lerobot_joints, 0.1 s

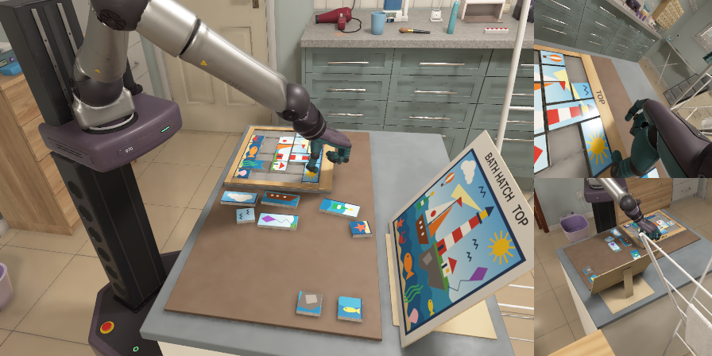R joints 14 53 43 94 -15 18 -41, 558 234 51, 0 -2 -100, 46 89 -2, 38, tips 15 11 113, 15 83 114, 7 44 74, -10 40 66, -21 39 60. Torso joints 718. Camera 883 -477 579, -48 66 -58, 83 55 -5
{"j1.pos": 14.4, "j2.pos": 53.5, "j3.pos": 43.2, "j4.pos": 94.3, "j5.pos": -15.2, "j6.pos": 18.0, "j7.pos": -41.5, "grip.pos": 39, "thumb_x.pos": 14.7, "thumb_y.pos": 10.8, "thumb_z.pos": 113.5, "index_x.pos": 15.0, "index_y.pos": 83.1, "index_z.pos": 114.1, "middle_x.pos": 6.5, "middle_y.pos": 43.9, "middle_z.pos": 74.3, "ring_x.pos": -9.8, "ring_y.pos": 40.2, "ring_z.pos": 65.8, "little_x.pos": -21.5, "little_y.pos": 39.2, "little_z.pos": 59.6, "t1.pos": 717.8}

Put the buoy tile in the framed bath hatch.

{"j1.pos": 23.8, "j2.pos": 70.5, "j3.pos": 56.2, "j4.pos": 73.5, "j5.pos": -20.2, "j6.pos": 47.0, "j7.pos": -72.0, "grip.pos": 39, "thumb_x.pos": 15.2, "thumb_y.pos": 10.5, "thumb_z.pos": 113.8, "index_x.pos": 14.5, "index_y.pos": 83.6, "index_z.pos": 114.2, "middle_x.pos": 6.5, "middle_y.pos": 43.9, "middle_z.pos": 74.4, "ring_x.pos": -9.8, "ring_y.pos": 40.3, "ring_z.pos": 65.2, "little_x.pos": -20.8, "little_y.pos": 39.0, "little_z.pos": 59.3, "t1.pos": 717.9}
